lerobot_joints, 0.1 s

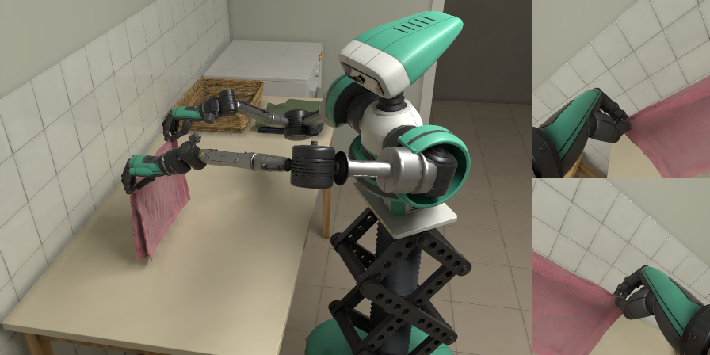R joints 32 49 -9 116 12 -77 49, 585 -384 281, 48 -16 -87, 76 -42 49, 0, tips 15 44 122, 22 58 127, 5 59 128, -13 48 122, -28 50 110. L joints 110 2 -114 56 60 -23 65, 715 -128 284, 41 -28 -87, -79 36 -49, 0, tips 20 -37 124, 21 -53 127, 5 -50 126, -13 -47 122, -28 -49 109. Torso joints 270. Base. Camera 676 1178 1046, -21 -83 -52, -96 27 -4
{"right_j1.pos": 31.6, "right_j2.pos": 49.2, "right_j3.pos": -8.6, "right_j4.pos": 115.7, "right_j5.pos": 12.2, "right_j6.pos": -76.8, "right_j7.pos": 49.1, "right_grip.pos": 0, "right_thumb_x.pos": 14.8, "right_thumb_y.pos": 43.7, "right_thumb_z.pos": 121.8, "right_index_x.pos": 22.4, "right_index_y.pos": 57.9, "right_index_z.pos": 126.6, "right_middle_x.pos": 4.5, "right_middle_y.pos": 59.1, "right_middle_z.pos": 127.9, "right_ring_x.pos": -12.8, "right_ring_y.pos": 47.8, "right_ring_z.pos": 122.1, "right_little_x.pos": -28.0, "right_little_y.pos": 49.6, "right_little_z.pos": 109.6, "left_j1.pos": 109.6, "left_j2.pos": 2.1, "left_j3.pos": -113.7, "left_j4.pos": 56.5, "left_j5.pos": 60.3, "left_j6.pos": -23.3, "left_j7.pos": 65.2, "left_grip.pos": 0, "left_thumb_x.pos": 19.5, "left_thumb_y.pos": -36.8, "left_thumb_z.pos": 124.0, "left_index_x.pos": 21.5, "left_index_y.pos": -53.5, "left_index_z.pos": 126.6, "left_middle_x.pos": 4.9, "left_middle_y.pos": -50.1, "left_middle_z.pos": 126.4, "left_ring_x.pos": -12.7, "left_ring_y.pos": -46.9, "left_ring_z.pos": 121.8, "left_little_x.pos": -28.0, "left_little_y.pos": -49.0, "left_little_z.pos": 109.5, "t1.pos": 269.6, "forward.pos": 0.0, "left.pos": 0.0, "turn_left.pos": 0.0}

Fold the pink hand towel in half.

{"right_j1.pos": 31.8, "right_j2.pos": 48.8, "right_j3.pos": -8.9, "right_j4.pos": 115.8, "right_j5.pos": 11.2, "right_j6.pos": -77.8, "right_j7.pos": 49.9, "right_grip.pos": 0, "right_thumb_x.pos": 21.0, "right_thumb_y.pos": 75.8, "right_thumb_z.pos": 102.9, "right_index_x.pos": 18.8, "right_index_y.pos": 31.7, "right_index_z.pos": 114.3, "right_middle_x.pos": 4.9, "right_middle_y.pos": 41.5, "right_middle_z.pos": 119.0, "right_ring_x.pos": -12.7, "right_ring_y.pos": 47.6, "right_ring_z.pos": 122.0, "right_little_x.pos": -27.9, "right_little_y.pos": 49.6, "right_little_z.pos": 109.6, "left_j1.pos": 109.1, "left_j2.pos": 1.4, "left_j3.pos": -113.8, "left_j4.pos": 54.6, "left_j5.pos": 62.3, "left_j6.pos": -22.0, "left_j7.pos": 62.8, "left_grip.pos": 0, "left_thumb_x.pos": 20.6, "left_thumb_y.pos": -75.9, "left_thumb_z.pos": 101.8, "left_index_x.pos": 18.2, "left_index_y.pos": -25.6, "left_index_z.pos": 112.7, "left_middle_x.pos": 5.0, "left_middle_y.pos": -36.1, "left_middle_z.pos": 118.4, "left_ring_x.pos": -12.6, "left_ring_y.pos": -47.1, "left_ring_z.pos": 122.0, "left_little_x.pos": -27.9, "left_little_y.pos": -49.7, "left_little_z.pos": 109.4, "t1.pos": 269.7, "forward.pos": 0.0, "left.pos": 0.0, "turn_left.pos": 0.0}
